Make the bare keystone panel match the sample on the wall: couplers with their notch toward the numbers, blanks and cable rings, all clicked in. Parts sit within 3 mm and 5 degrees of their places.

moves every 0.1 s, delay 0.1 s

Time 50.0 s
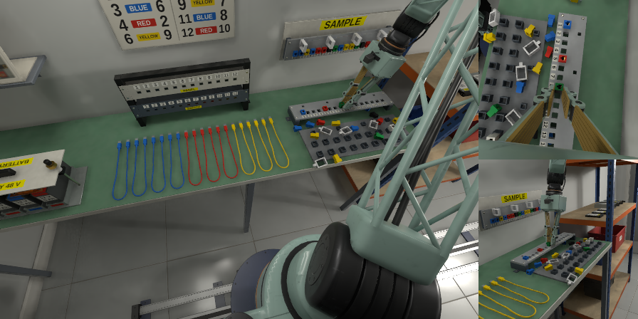C558 R619667434475597494477501597021e605497369

R500500500500500500510
hold
hold
hold
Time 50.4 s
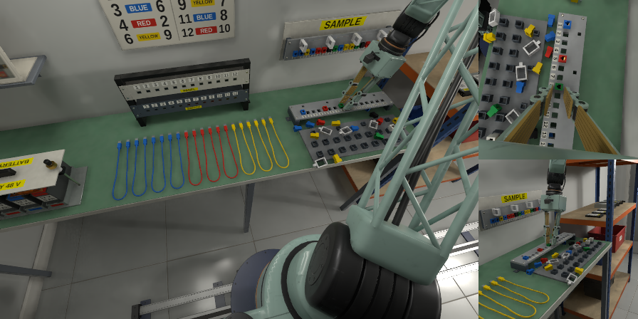C558 R619667434475597494477501597031e605497369

R500498499
R501490498498503500500
R502481497496507500481
R500478490494511500500
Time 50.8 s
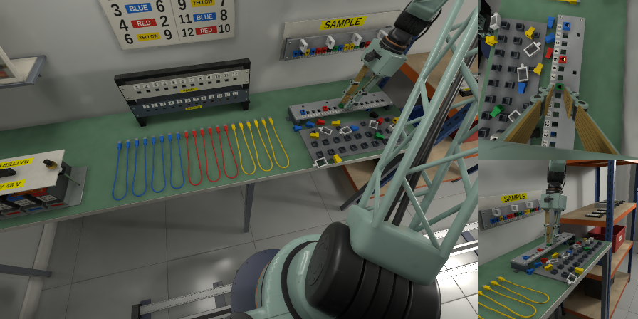C558 R620664434475597493480502598031e605496368

R496482483492514501500
R493489479490516501500
R493495479490516501500
R492498479490516501500
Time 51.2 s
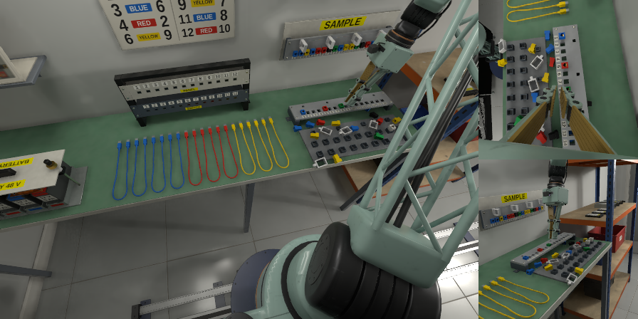C558 R618657426473595488502513599012e604491364

R492500479489516501500
R492502481489516501500
R493502482490516501500
R493500483490515501500
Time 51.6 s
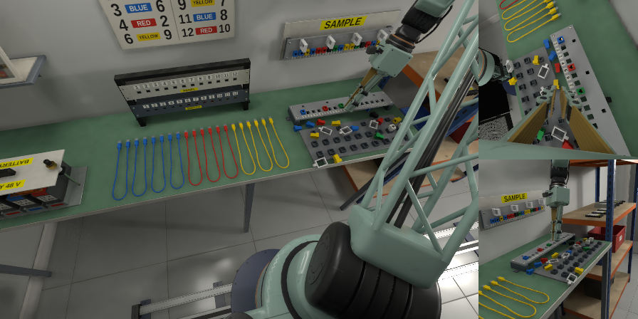C558 R615657418469593482526527593012e605491363

R493501483490515501500
R493502484490516501500
R494501483490516501500
R494501485490516501500
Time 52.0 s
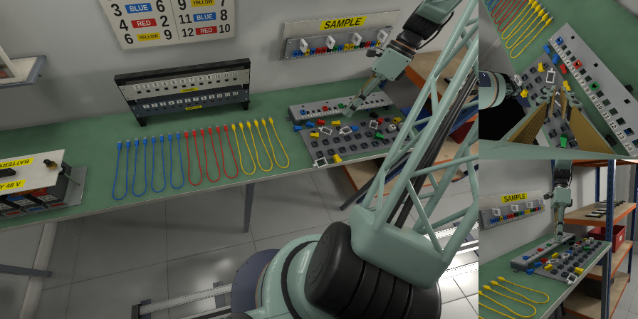C558 R612658411463590477547539579012e607491363

R493501485490516501500
R493501484490516501500
R494501484490516501500
R494501485490516501500
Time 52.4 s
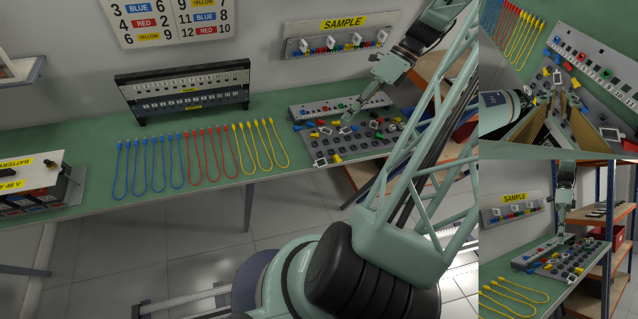C558 R609658404457586474564550559012e609492362

R494501485490516501500
R494501485490516501500
R494501485491516500500
R494501486491516500500
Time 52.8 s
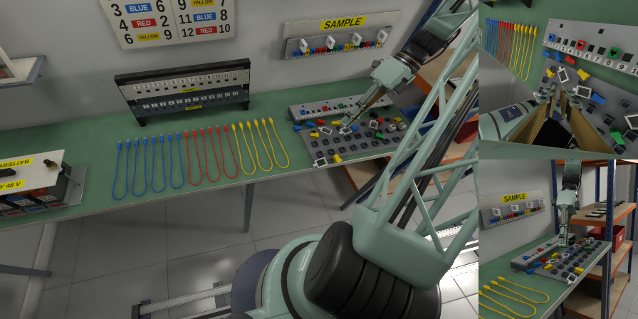C558 R606659397450582474575557534012e613493361

R494500485490516501500
R494501485490515501500
R494501485491516501500
R494501485491516501500
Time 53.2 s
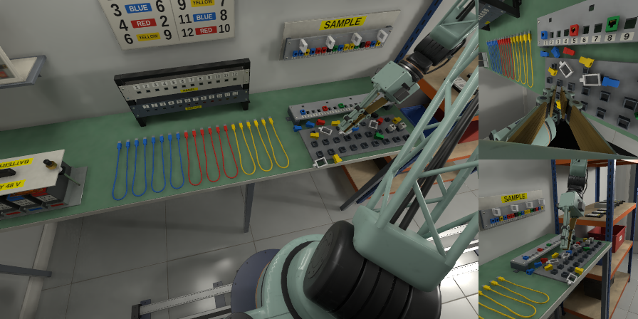C558 R604659391444579476580559507012e616493359

R495501485490516501500
R493501485490516501500
R493501484491516500500
R494501483491516500500
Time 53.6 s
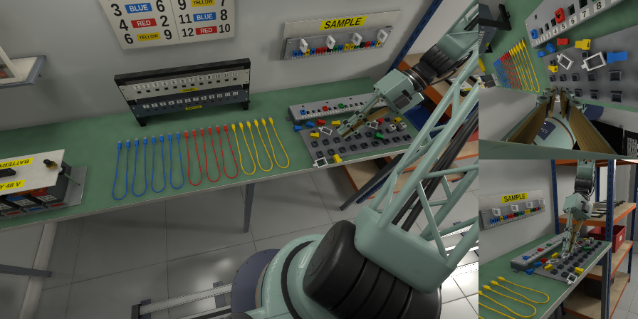C558 R601660384437575480578559478012e620492355

R493500483490516501500
R494500483490515501500
R493501483491515500500
R491502482491516500500
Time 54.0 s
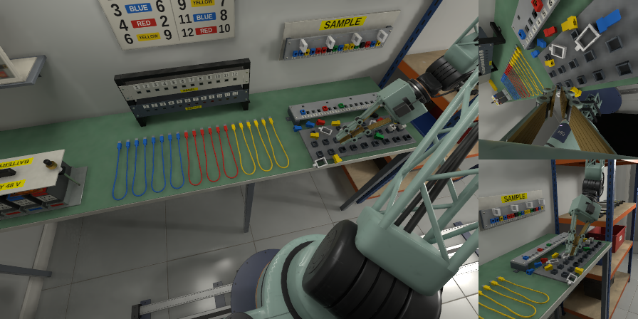C558 R598660377433573485569554452012e624491351

R491502482491516501500
R490504482490516501500
R488506482490515500500
R485509482490515500500
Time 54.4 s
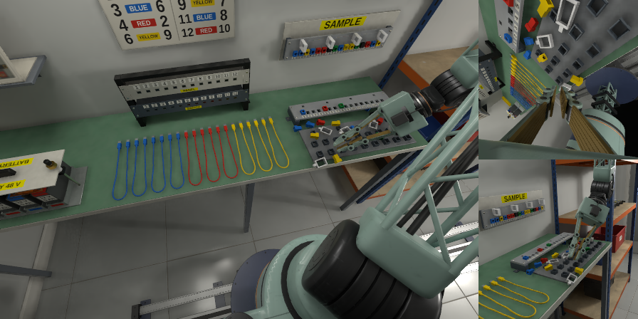C558 R594661369430571492554546430012e628490347

R483512484491515500500
R482514490493512500500
R484513495495508500500
R490509499
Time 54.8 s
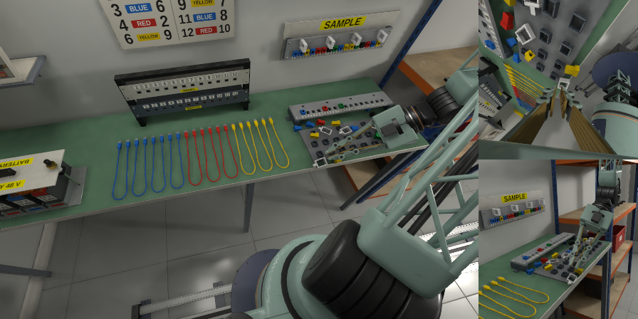C558 R587667363429570499539537416012e631491346

hold
hold
hold
R497503500
R494507501
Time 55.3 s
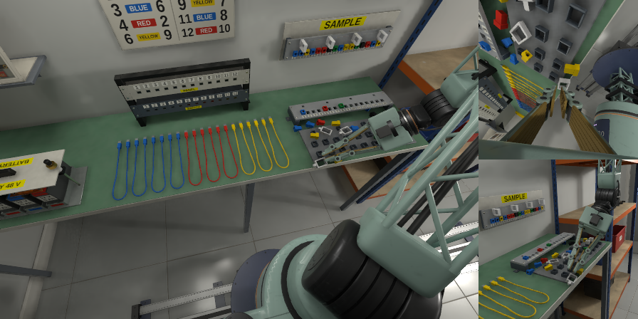C558 R585668363429570499537536414012e631493348

R491510501
R490510500
R491509500
R493507500
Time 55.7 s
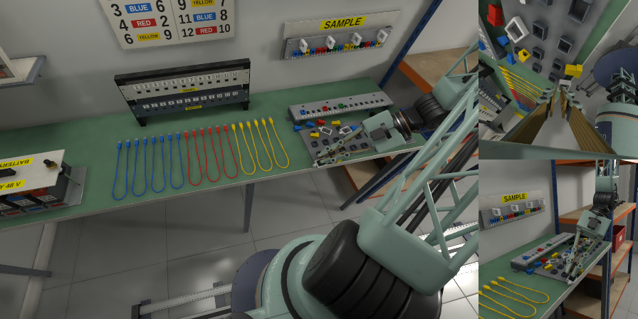C558 R582672363429570498537536415012e631496351

R496504500
R498502500
R499501500
hold
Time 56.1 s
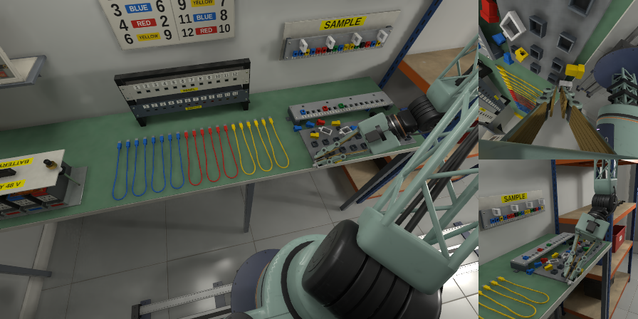C558 R580674363429570498537536415012e630498353

hold
R500500500500500500488
hold
hold
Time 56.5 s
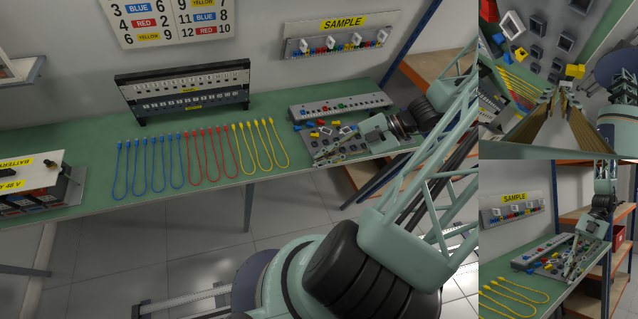C558 R579674363429570498537536415012e630498353

hold
hold
hold
hold
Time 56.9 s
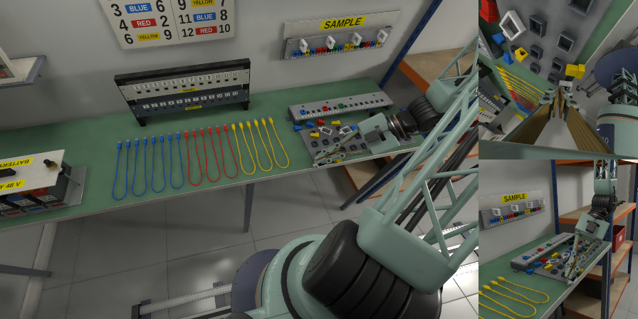C558 R579674363429570498537536415002e630498353

hold
R500490500500501500500
R499481501499501499500
R493475507498502498500
R485476517495503498500
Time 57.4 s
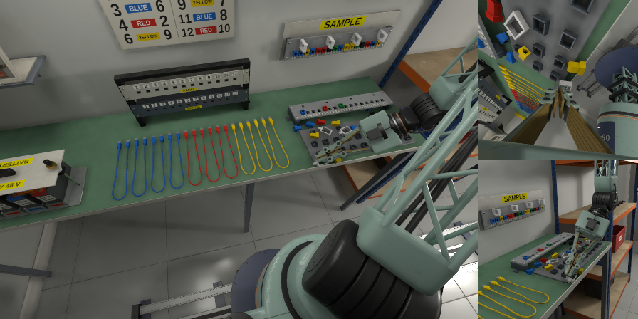C558 R579670363429571499537536414002e628494351

R476483526491504499500
R471492533488505499500
R469501536487506500500
R470507534487507500500
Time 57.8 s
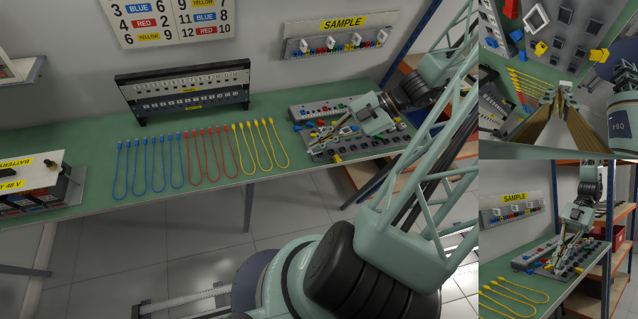C558 R570663373432573493533522408002e612486354

R475514529489507501500
R481519521491506501500
R489521512494505501500
R495520505496504501500
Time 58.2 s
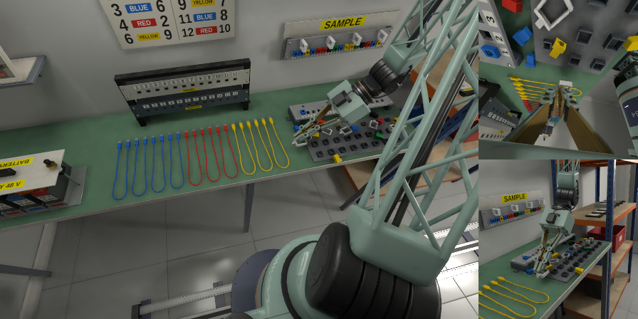C558 R559668385432572484526504404002e602494368

R499513501498503501500
hold
hold
hold
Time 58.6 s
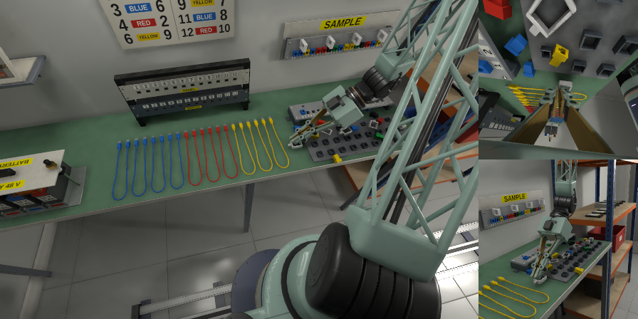C558 R558673387431570484523500403002e603500372

R500504501
R501508501500500499500
R501508501
R500505500
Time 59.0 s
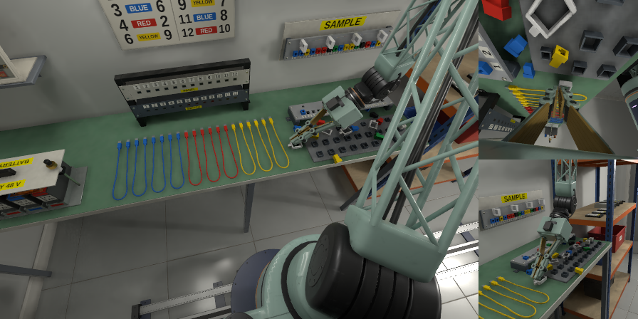C558 R558675387431571484523500403002e603501373

hold
hold
R500500500
hold
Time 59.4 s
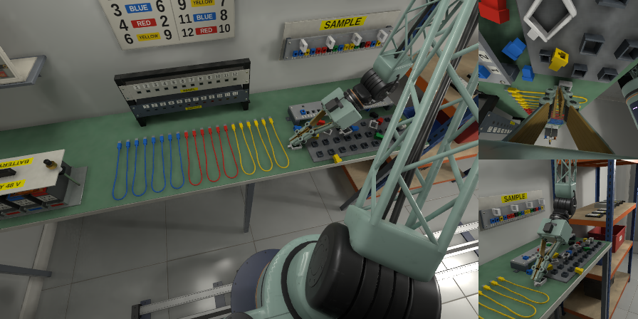C558 R558676387432571484522500403002e603502374

R500500500500500500510
R500500500500500500506
hold
hold
R501499500
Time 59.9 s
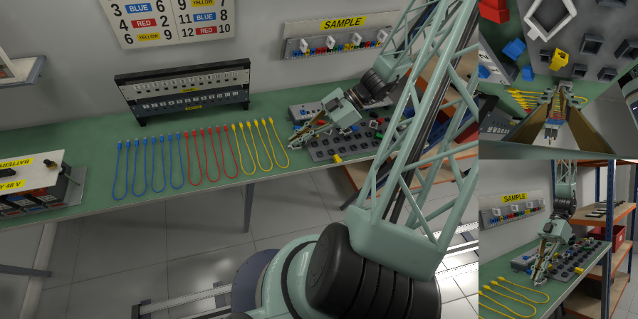C558 R558676387432571484522500403012e603502374

R507492500501498500500
R514485500501495499518
R517485497503490498500
R517490494504485497500
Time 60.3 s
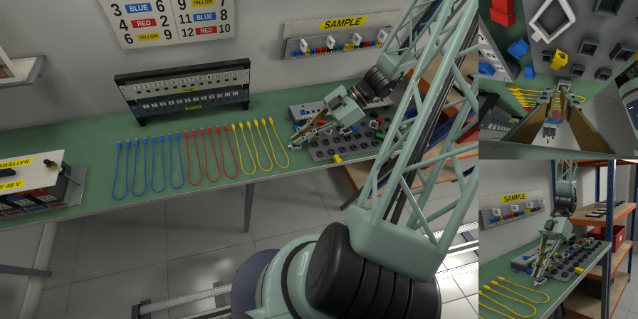C558 R561673387432572483526501403012e604499372

R516493492505482497500
R515495491505481496500
R513496491505481496500
R512496492505481495500
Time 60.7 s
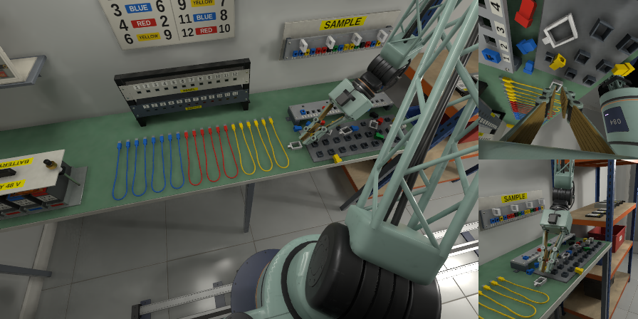C558 R568669384441576474548507412020e601495369

R512497493505481495500
R511497492505481496500
R511498492505481496500
R511498493505481495500
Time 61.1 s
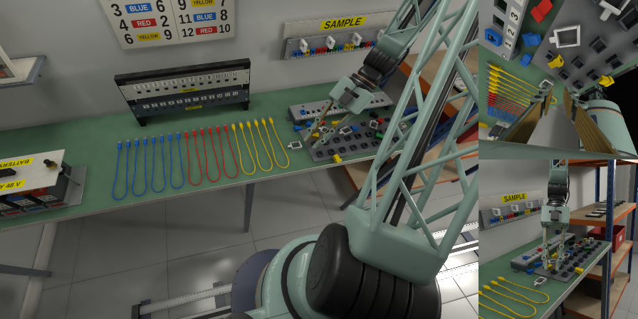C558 R573668381453581466570511429030e595490367

R511498493505481495500
R511498493505481495500
R511497492505481495500
R510497492505481495500
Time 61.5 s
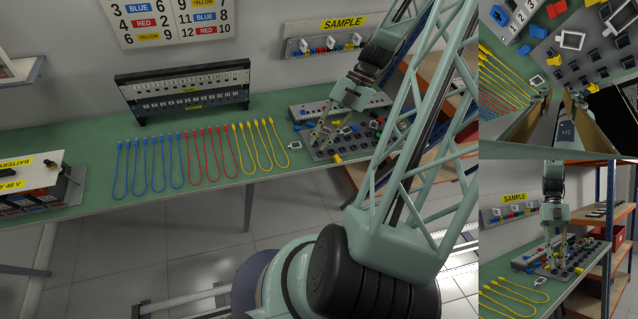C558 R578667378468587462587511452030e589486365

R510497493505481495500
R511498493505481495500
R511498493505481495500
R511497492505481495500
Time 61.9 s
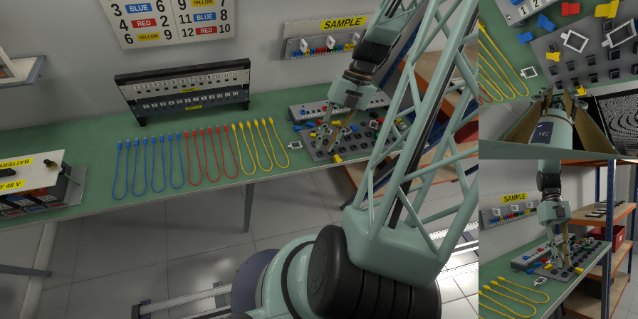C558 R583666374483591463597509479030e583480361

R511497492505482496500
R512498492505482496500
R513498492506482495500
R513498491506481495500
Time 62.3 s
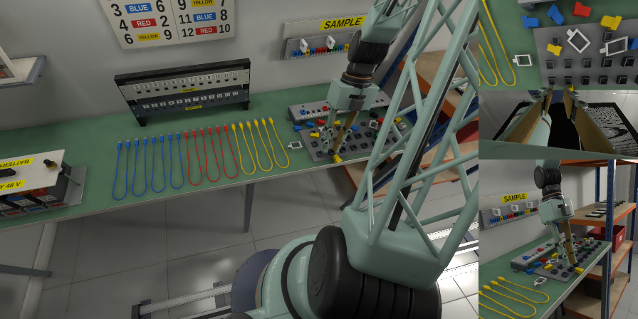C558 R588665371497595468600505506030e578475357

R515499490505481495500
R516501489505483495500
R514507490504486496500
R510512492503489497500
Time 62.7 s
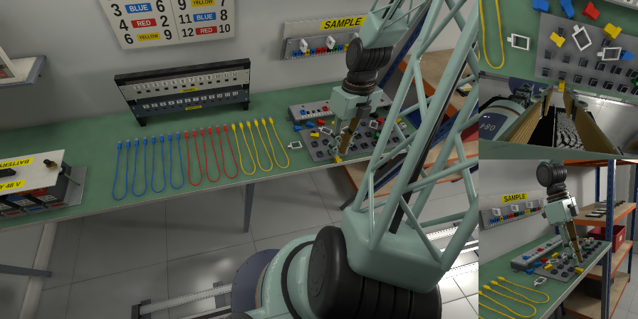C558 R594665367511597478594497533030e576470351

R505510496
hold
hold
hold
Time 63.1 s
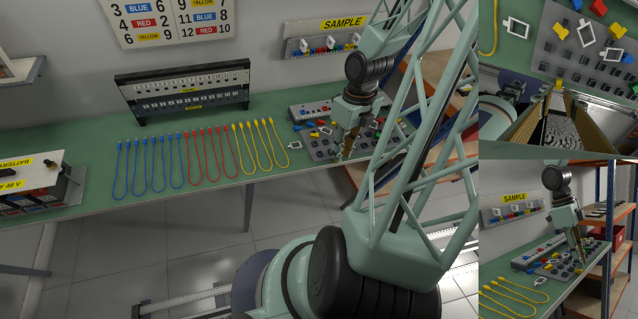C558 R597668365515597482591494542030e577471353

R501504499
R501508498
R501513497
R502514497
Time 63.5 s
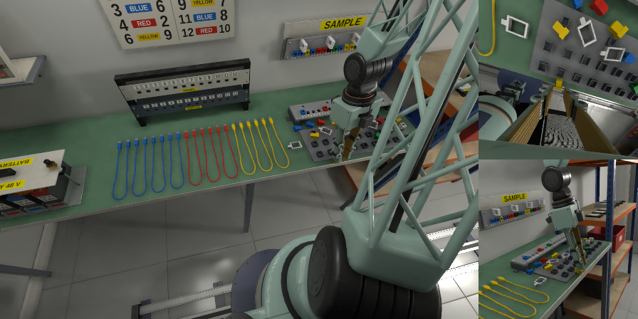C558 R597670364515597481591494542030e577473354

R502513498
R501509498
R501505498
R501503499
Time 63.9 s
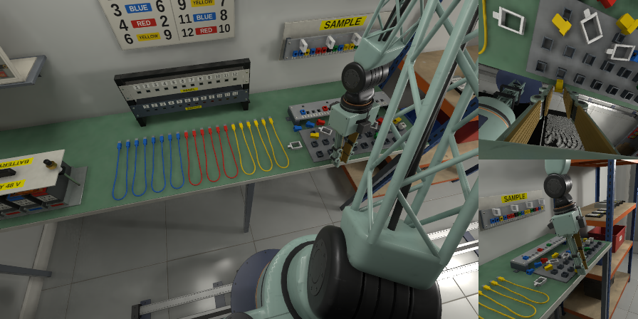C558 R598675363515597481591494542030e579477359

hold
hold
hold
R500500501500499500483
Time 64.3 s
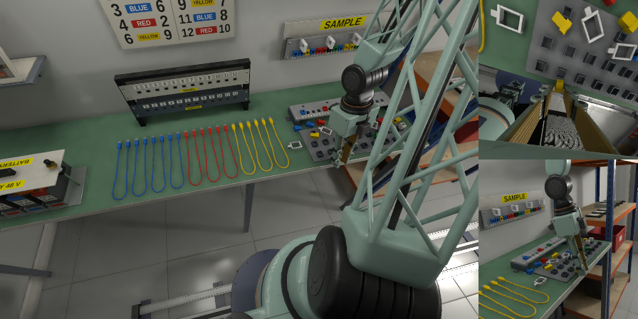C558 R598676363515597481591494542030e580478359

hold
R500500500
hold
hold
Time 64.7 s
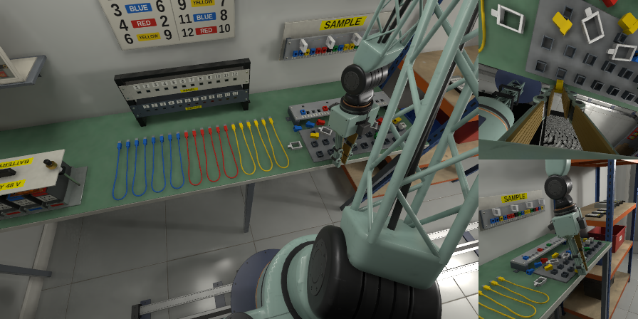C558 R598676363515597482590494543021e580478359

hold
R500494501500501500500
R500484503499502500500
R498480509499506500500
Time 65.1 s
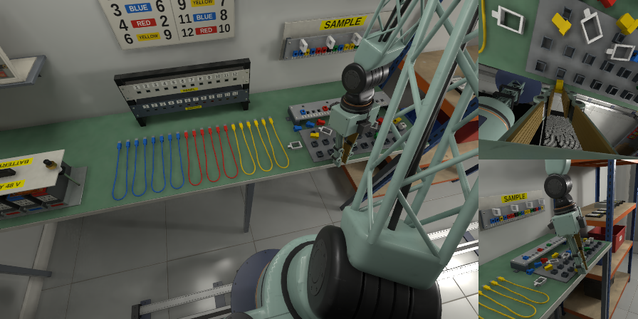C558 R598674363515597481591494542021e579477359

R496484520498511501500
R495490528496515502500
R494493530495518504500
R494495530497519504500
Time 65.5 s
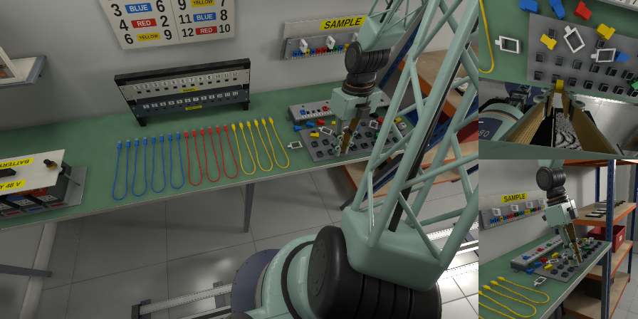C558 R597668372510596475597496525021e578474356

R495497528497519504500
R495498526497519503500
R496498525497519503500
R496497524497519503500
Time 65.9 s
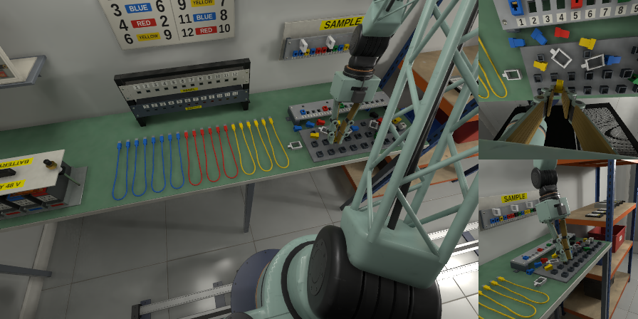C558 R594666384498595468600501497021e580479360

R496497523497519504500
R496498522497519504500
R496498522498519503500
R496498522497519503500
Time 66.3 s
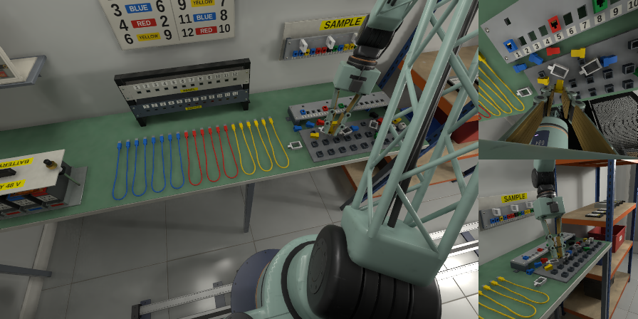C558 R592664394485593466595504470021e585484365

R496497522497519503500
R496498522497519504500
R496497522497519504500
R496498523498519503500
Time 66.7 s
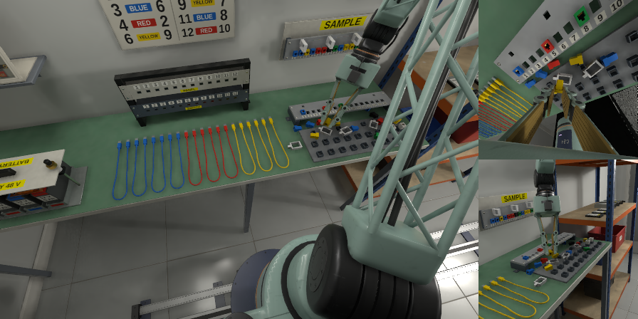C558 R590663404472590467583505444021e590489368

R496498523497519503500
R496497523497520504500
R496498524498520504500
R496498525498519504500
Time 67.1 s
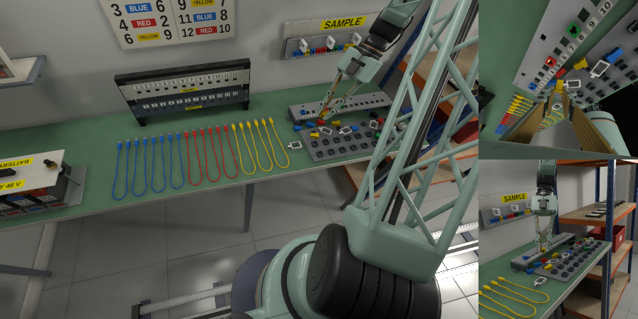C558 R588662414460587471564504423021e595494371

R495497526497519503500
R495497528497519503500
R495499531497519503500
R495502531498518503500
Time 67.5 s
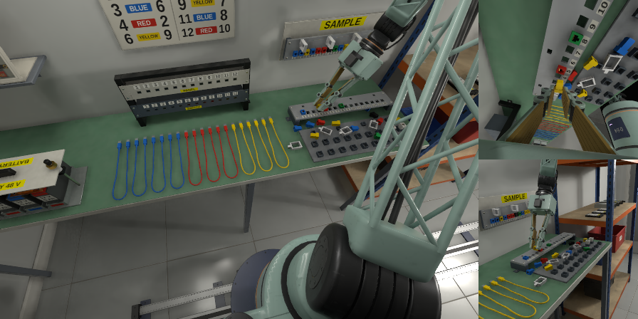C558 R586660426450584479540501408021e598498373

R496508525499514503500
R497511516500509502500
R499508508501505501500
hold
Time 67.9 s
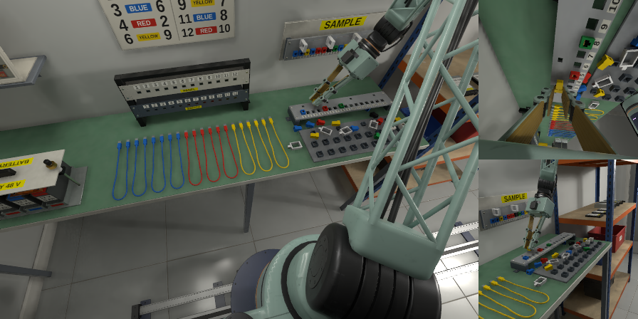C558 R584663435444582486524499403021e601504376

hold
hold
R500504500
R501508500
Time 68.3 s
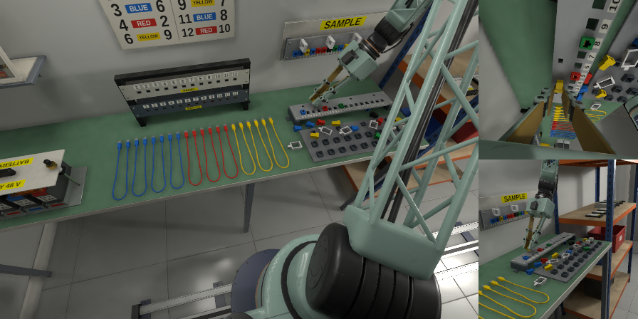C558 R584663435444582487523500403021e601503376

R501508500
R500505500
hold
R500501500
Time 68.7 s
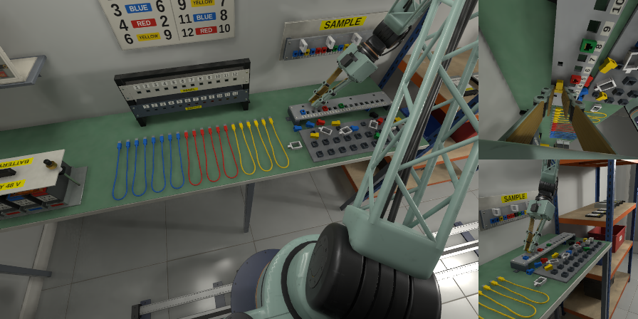C558 R584666435444582487523500403021e602506377

hold
hold
R500500500500500500510
hold
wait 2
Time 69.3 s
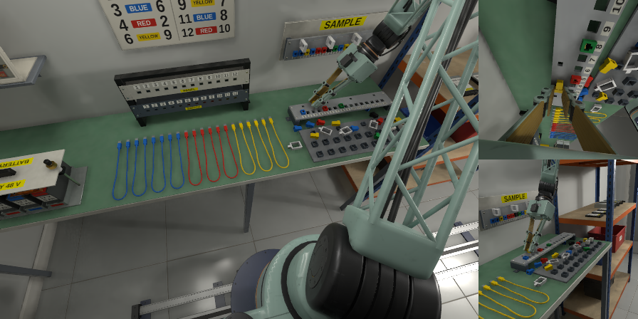C558 R585666435444582487523500403023e602505377

R501499500
R505491501500500499500
R508483502500500498500
R505482501502500492500
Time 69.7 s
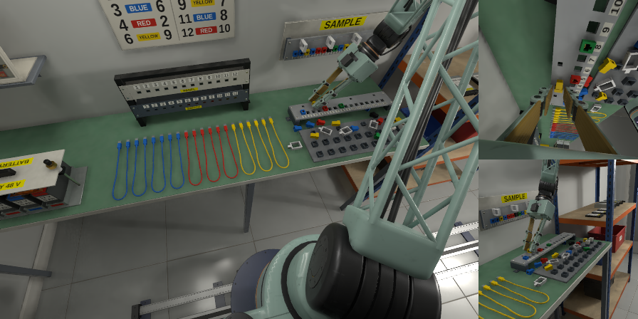C558 R585665435445582487523500403031e602505377

R499486500503500485500
R493489498504500481500
R492492499504500480500
R492494498504500480500
